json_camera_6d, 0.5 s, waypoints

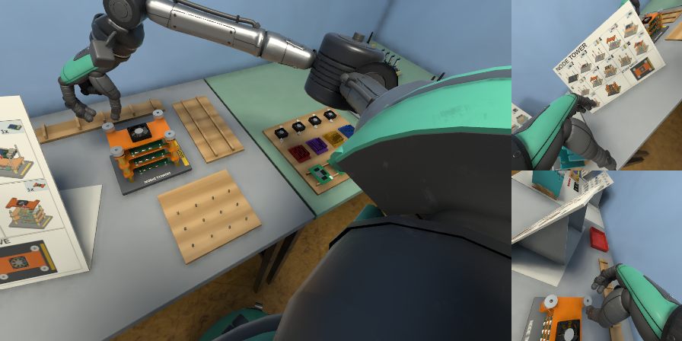R -306 -112 483, -11 62 78, -99 -2 -13, 30, tips 15 24 124, 23 69 125, 6 69 125, -10 40 66, -22 39 59. L -518 229 100, -9 62 78, 29 76 -58, 96, tips 15 12 123, 21 -106 124, 4 -106 125, -13 -107 122, -28 -104 102. Base. Head -46 46. Camera 482, 10 -62 -78
{"right": {"position": [-0.306, -0.112, 0.483], "rotation": [0.066, 0.786, -0.614, -0.991, -0.018, -0.130], "gripper": 0.030, "thumb": [0.015, 0.024, 0.124], "index": [0.023, 0.069, 0.125], "middle": [0.006, 0.069, 0.125], "ring": [-0.010, 0.040, 0.066], "little": [-0.022, 0.039, 0.059]}, "left": {"position": [-0.518, 0.229, 0.100], "rotation": [0.951, -0.174, 0.255, 0.294, 0.762, -0.577], "gripper": 0.096, "thumb": [0.015, 0.012, 0.123], "index": [0.021, -0.106, 0.124], "middle": [0.004, -0.106, 0.125], "ring": [-0.013, -0.107, 0.122], "little": [-0.028, -0.104, 0.102]}, "base": [0.000, 0.000, 0.000], "head": [-0.799, 0.804]}

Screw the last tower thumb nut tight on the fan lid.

{"right": {"position": [-0.307, -0.108, 0.487], "rotation": [0.537, 0.690, -0.486, -0.836, 0.359, -0.416], "gripper": 0.030, "thumb": [0.015, 0.024, 0.124], "index": [0.023, 0.069, 0.125], "middle": [0.006, 0.069, 0.125], "ring": [-0.010, 0.040, 0.066], "little": [-0.022, 0.039, 0.060]}, "left": {"position": [-0.518, 0.229, 0.100], "rotation": [0.951, -0.174, 0.255, 0.294, 0.762, -0.577], "gripper": 0.096, "thumb": [0.015, 0.012, 0.123], "index": [0.021, -0.106, 0.124], "middle": [0.004, -0.106, 0.125], "ring": [-0.013, -0.107, 0.122], "little": [-0.028, -0.104, 0.102]}, "base": [0.000, 0.000, 0.000], "head": [-0.799, 0.804]}
